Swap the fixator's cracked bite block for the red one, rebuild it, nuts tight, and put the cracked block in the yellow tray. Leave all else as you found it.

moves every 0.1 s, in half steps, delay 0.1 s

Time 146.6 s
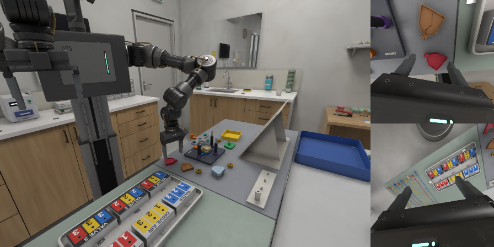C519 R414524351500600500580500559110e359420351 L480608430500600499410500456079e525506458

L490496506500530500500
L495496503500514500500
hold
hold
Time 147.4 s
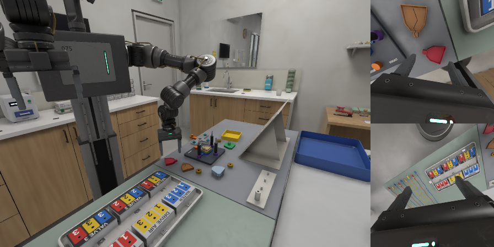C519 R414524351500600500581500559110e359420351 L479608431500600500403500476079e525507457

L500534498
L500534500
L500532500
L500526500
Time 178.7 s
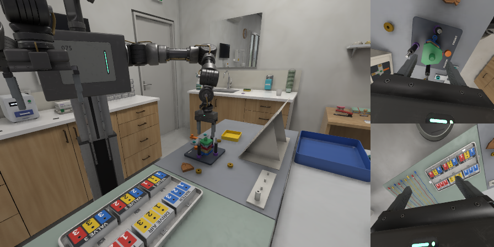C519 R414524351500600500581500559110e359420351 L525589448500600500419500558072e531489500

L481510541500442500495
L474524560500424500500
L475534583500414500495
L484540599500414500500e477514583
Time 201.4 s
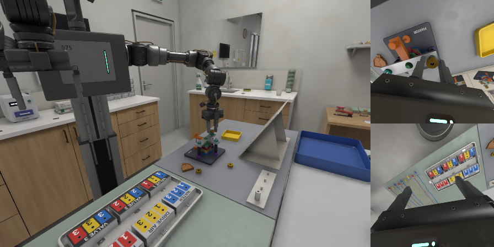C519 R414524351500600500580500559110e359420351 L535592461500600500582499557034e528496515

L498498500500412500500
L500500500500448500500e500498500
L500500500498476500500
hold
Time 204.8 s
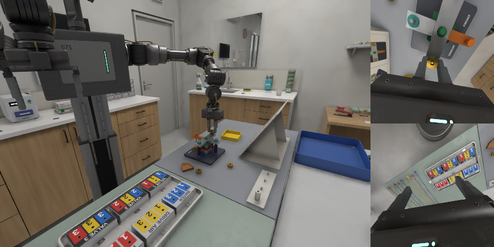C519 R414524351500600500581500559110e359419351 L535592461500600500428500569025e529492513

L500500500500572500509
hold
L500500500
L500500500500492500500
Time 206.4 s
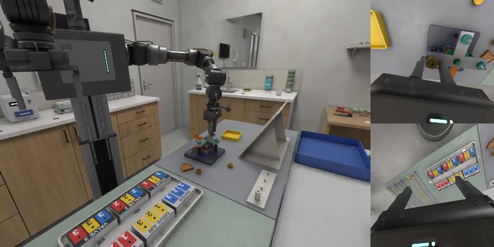C519 R414524351500600500581500559110e359419351 L535592461500600500451500413034e528494514

L498500500500376500500
L500500500500376500500e500502502
L500500500500376500500
L500498500500376500500
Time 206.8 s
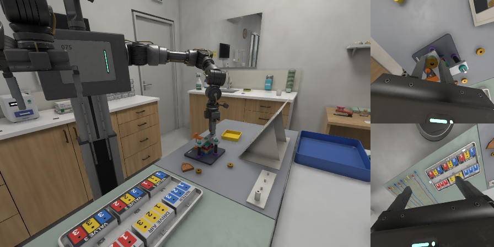C519 R414524351500600500581500559110e359419351 L535593461500600500538500407034e528494514

L498498500500376500500
L498500500500376500500e500502498
L500500500500376500500
L500500500500374500500
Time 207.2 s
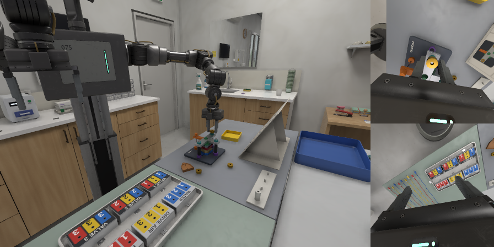C519 R414524351500600500581500559110e359419351 L535592461500600500592500461034e528495515

L500500500500376500500
L500500500500374500500e500502498
L500500500500376500500
L500498500500382500466
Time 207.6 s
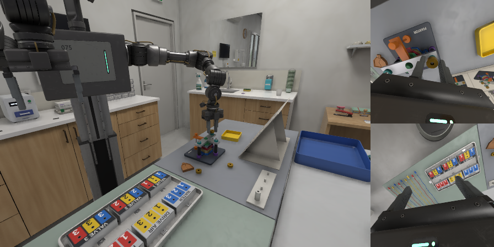C519 R414524351500600500581500559110e359420351 L535592461500600500588500547034e528496515

L498500502500412500500
L500500500500446500500
L498500500500476500500
hold
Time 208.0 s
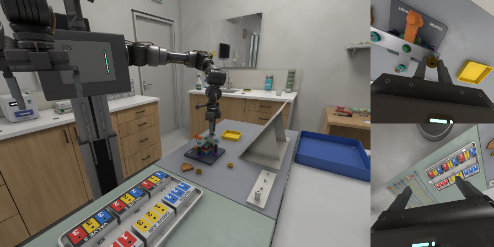C519 R414524351500600500581500559110e359420351 L535592461500600500540500592027e528497515

hold
hold
hold
L498500500500550500500
L498500500500600500500e502490498
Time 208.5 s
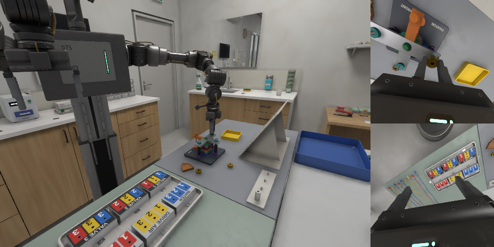C519 R414524351500600500580500559110e359420351 L535592461500600500549500587027e528497515

L498500500500624500500
L498500500500624500500
L500500502500626500500
L500500502500626500500
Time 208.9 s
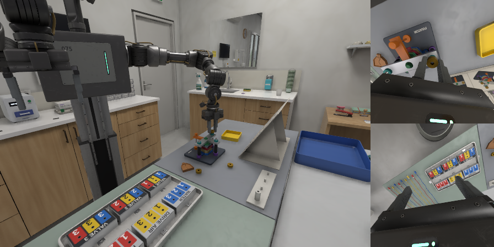C519 R414524351500600500581500559110e359420351 L535592461500600500599500516027e528496515

L500500502500624500500
L500500500500624500500e501494494
L500500500500624500500
L502500500500626500500
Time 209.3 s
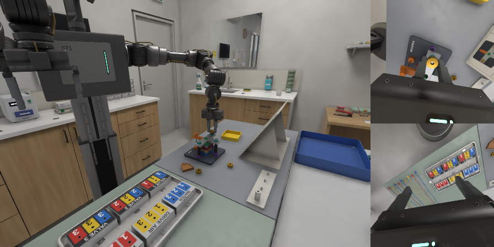C519 R414524351500600500581500559110e359419351 L535592461500600499574500433027e528495515

L502500500500624500500
L502500500500624500500e503490495
L502500500500624500500
L502500500500624500500
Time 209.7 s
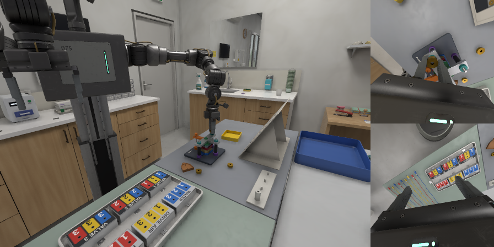C519 R414524351500600500580500559110e359420351 L535592461500600500494500400027e529493514

L502500498500624500500
L502500498500624500500
L502500498500624500500
L502500498500624500500e501492496
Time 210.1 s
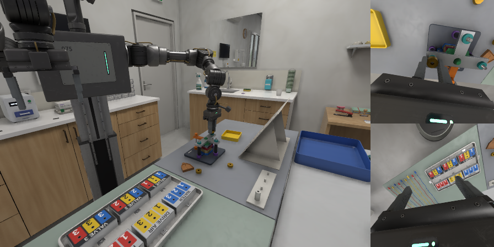C519 R414524351500600500580500559110e359420351 L535592462499600500418500442027e529493514

L500500498500624500500
L500500498500624500500
L500500498500626500500
L500500498500626500500e500494498
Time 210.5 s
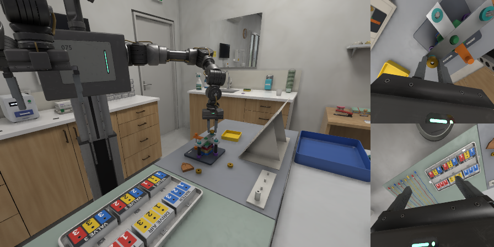C519 R414524351500600500580500559110e359420351 L535592462500600501404500527027e529492513

L500500498500626500500
L498500498500618500510
L498500498500576500507
L498500498500530502500
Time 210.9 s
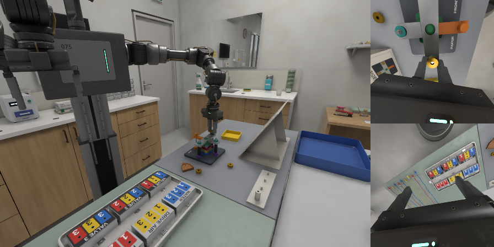C519 R414524351500600500581500559110e360419350 L535593461500600500450500587033e529492513

hold
L500500500500492500500
L500500502500450500500
L500500502500404500500e502496500
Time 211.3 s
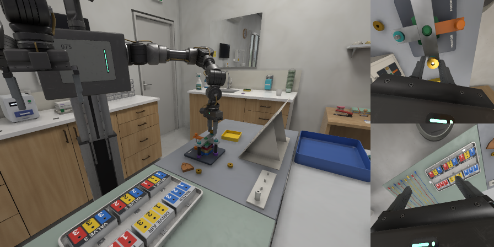C519 R414524351500600500581500559110e360419350 L535593461500600500440500580034e529492513

L500500502500380500500
L498498500500376500500
L498498500500374500500
L500500500500376500500
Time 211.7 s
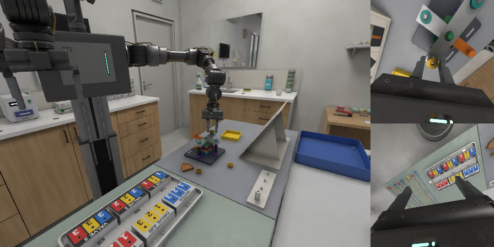C519 R414524351500600500581500559110e359420351 L535593461499600500401499516034e529492513

L500500500500376500500
L500500500500376500500e501498496
L500500500502376500500
L500500498500376500500
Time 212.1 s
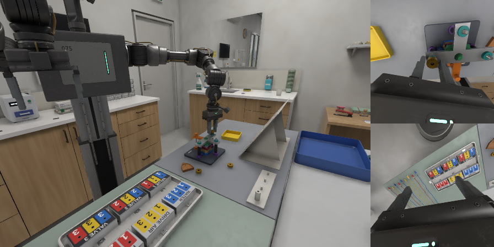C519 R414524351500600500580500559110e359420351 L535593461500600500425499433034e529493514

L498500500500376500500
L500500502500376500500
L500500502500376500500
L500500502502374500500
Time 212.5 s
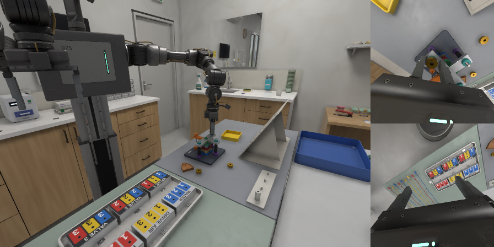C519 R414524351500600500580500559110e359420351 L535593461500600499517499401034e528494515

L500498498502376500500
L500500498500376500500e500500498
L500500500500376498500
L498500502500376500500
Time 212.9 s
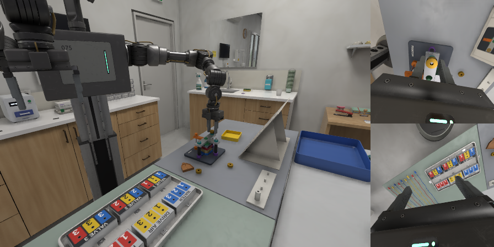C519 R414524351500600500581500559110e359420351 L535593461500600500587500451034e528495515

L498500500500376500500
L500500500500376500500
L500500500500374500500e500502498
L500498500500376500500
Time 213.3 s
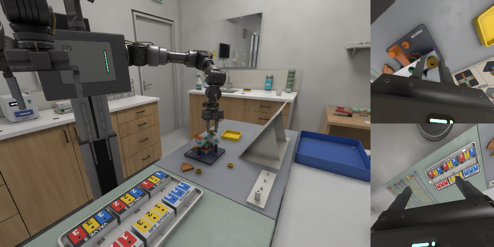C519 R414524351500600500581500559110e359420351 L535593461500600500593500538034e528496515

L500498500500376500500
L498500500500382500466
L500500500500410500500
L500500500500448500500e500498500
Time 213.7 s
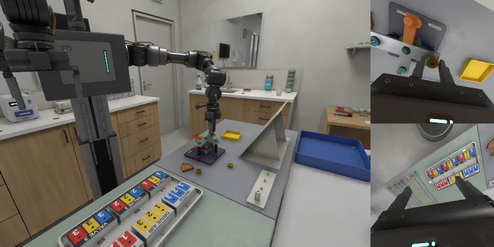C519 R414524351500600500580500559110e359420351 L535593461500600500538500593027e528497515

L500500500500476500500
hold
hold
hold
hold
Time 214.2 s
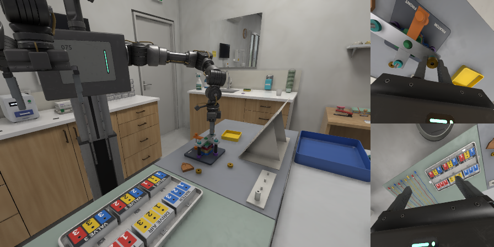C519 R414524351500600500581500559110e359419351 L535593461500600500528500596027e528497515

hold
L500500500500550500500
L500500500500600500500
L500500500500624500500e502490498
L500500500500624500500
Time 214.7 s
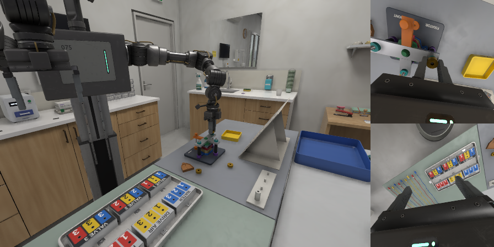C519 R414524351500600500580500559110e359420351 L535593461500600500575499566027e528496515

L500500500500624500500
L500500500500624500500
L500500500500624500500
L500500500500624500500
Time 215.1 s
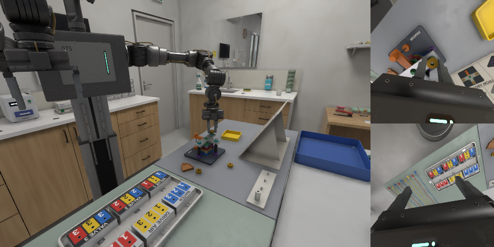C519 R414524351500600500581500559110e359420351 L535593461501600500599499483027e528496515

L500500500500624500500e501494496
L500500500500624500500
L500500500500624500500
L500500500500624500500
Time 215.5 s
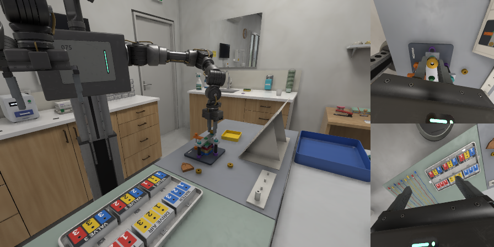C519 R414524351500600500581500559110e359420351 L535593461500600499549499413027e528495515

L500500500502626500500
L500500500502626500500e504490491
L500500500500626500500
L500500500500624500500
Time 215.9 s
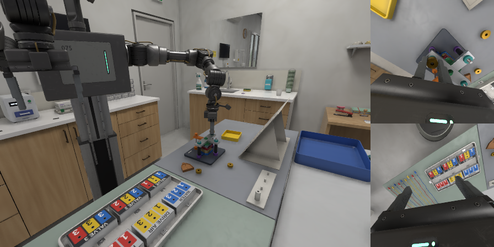C519 R414524351500600500580500559110e359420351 L535593461500600500462500408027e529493514

L500500500500624500500
L500500500500624500500
L500500500500626500500
L500500500500626500500e501492494
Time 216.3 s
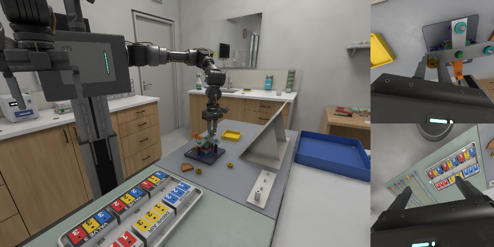C519 R414524351500600500581500559110e359420351 L535593461500600500404500472027e529493514

L500500500500626500500
L500500500500616500510
L500500500500574500507
hold
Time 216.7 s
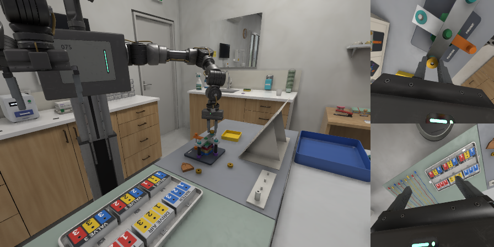C519 R414524351500600500581500559110e360419350 L535593461500600500410500543032e529492513

L500500500500504500500
L500498500500492500500
L498498500500450500500
L498500500500404500500
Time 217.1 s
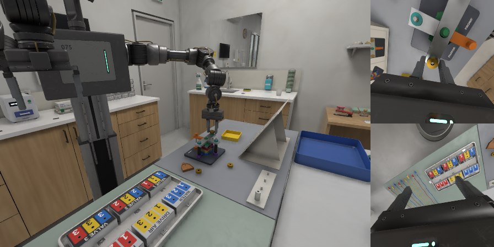C519 R414524351500600500581500559110e359419351 L535593461500600500406500535034e529492513

L500500500500382500500e500502500
L500500500500376500500
L500498498500374500500
L500500500500376500500
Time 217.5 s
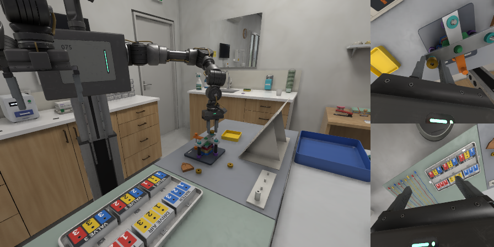C519 R414524351500600500581500559110e359419351 L535593461500600500413500451034e529493514

L500500500500376500500e500502500
L500500502500376500500
L500500500500374500500
L500500500502374500500
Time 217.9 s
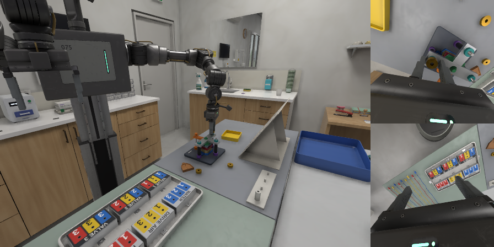C519 R414524351500600500581500559110e359419351 L535593461500600499473499404034e528494514

L500500500502374500500
L498500500500378500500e500500500
L498500500500376500500
L500498500500376500500
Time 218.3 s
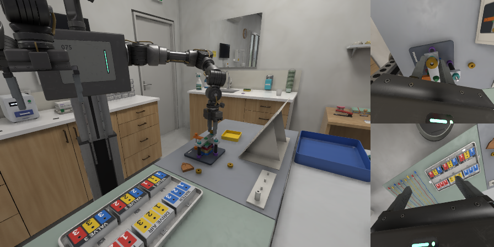C519 R414524351500600500581500559110e359419351 L535593461500600500567500426034e528495514

L500498500500376500500
L500500500500376500500
L500500502500374500500e500502498
L500500500500376500500
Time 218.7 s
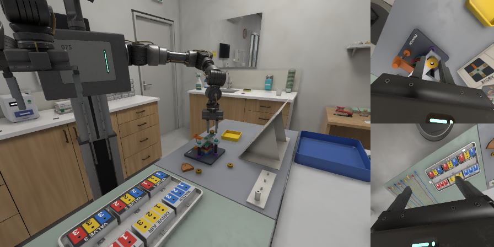C519 R414524351500600500581500559110e359419351 L535593461500600500600500507034e528496515

L498498500500376500500
L498500500500376500500
L500500500500376500500e500502498
L500500500500382500492
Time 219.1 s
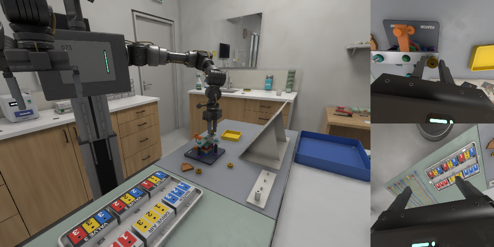C519 R414524351500600500581500559110e359420351 L535593461500600500558500581034e528497515

L500498500500412500500
L500500500500448500492
L498500500500478500492
hold
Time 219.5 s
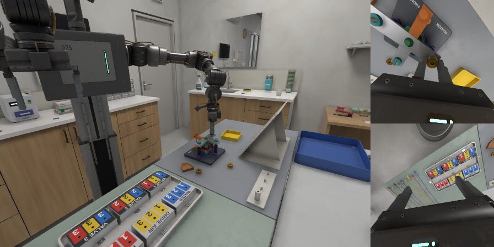C519 R414524351500600500581500559110e359420351 L535593461500600500517500598027e528497515

L498500500500500500492
hold
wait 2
L498502500500550500500
L498502500500598500500
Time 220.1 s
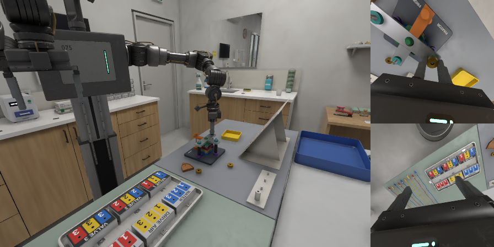C519 R414524351500600500581500559110e359420351 L535593461500600500529500596027e528497515

L498504500500622500500e501496496
L498504500500624500500
L500506500500624500500
L500506500502624500500
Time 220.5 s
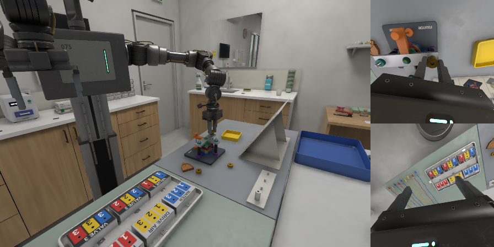C519 R414524351500600500581500559110e360419350 L535593461500600500592500540027e528496515

L500506500502624500500e503492495
L500506500500626500500
L500504500500626500500
L500504500500624500500
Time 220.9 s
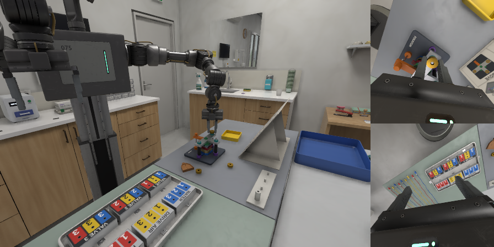C519 R414524351500600500580500559110e359420351 L535593461500600500594500465027e528495514

L502504500500624500500
L502504500500624500500
L502504500500624500500e501494494
L502504500500624500500
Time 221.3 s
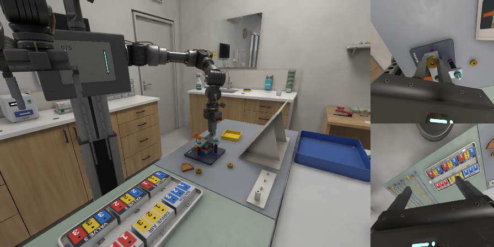C519 R414524351500600500581500559110e359419351 L535593461500600500522500402027e528495514

L502504500500624500500
L502504498500624500500
L502504498500622500500
L502504498500622500500e504490491
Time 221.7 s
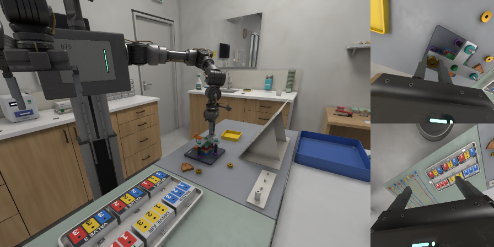C519 R414524351500600500580500559110e360419350 L535593462500600500438500421027e528494514

L502504498500622500500
L500504498500624500500
L500504498500624500500
L500504498500624500500
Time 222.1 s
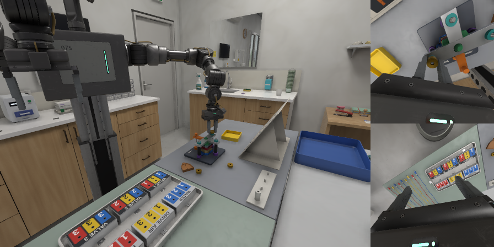C519 R414524351500600500580500559110e359420351 L535593462500600500400500497027e529492513

L500504498500624500500
L500504498500622500500
L500504498500624500500e501494494
L500504500500616500500
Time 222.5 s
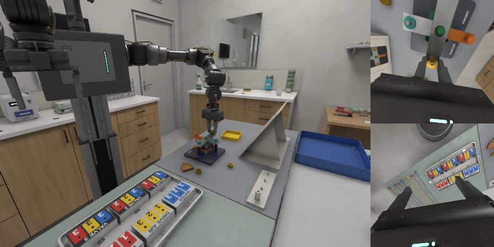C519 R414524351500600500581500559110e359419351 L535593461500600500435500576026e529492513

L500504500500574500500
hold
L500502500500506500492
hold
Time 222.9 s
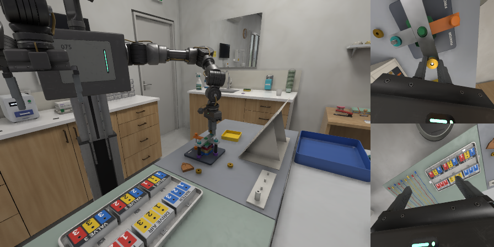C519 R414524351500600500581500559110e360419350 L535593461500600500461500592025e529491512

hold
hold
hold
L500502500500502500517
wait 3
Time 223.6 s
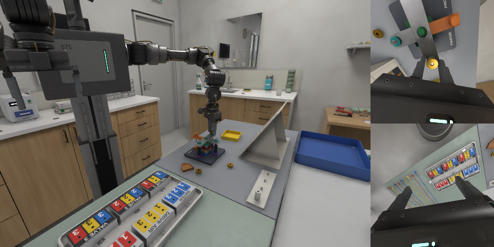C519 R414524351500600500581500559110e360419350 L535594461500600500462500593042e529491512

L500494500
L500486500
L500478500
L500476500
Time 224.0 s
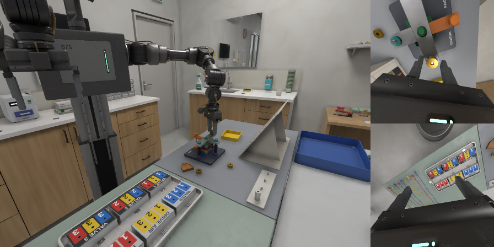C519 R414524351500600500581500559110e360419350 L535592461500600500462500593042e529491513

L503478497500488500506
L510482492500466500500
L520486482502438500500
L531492472500412500500e509496469
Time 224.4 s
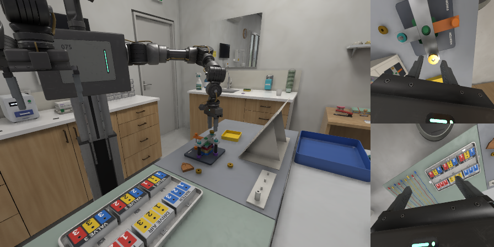C519 R414524351500600500581500559110e360419350 L537588460500600500448500585048e529490512

L538500459500398500500e510496455
L545504446500390500500
L545510436500390500500
L540516431500390500500
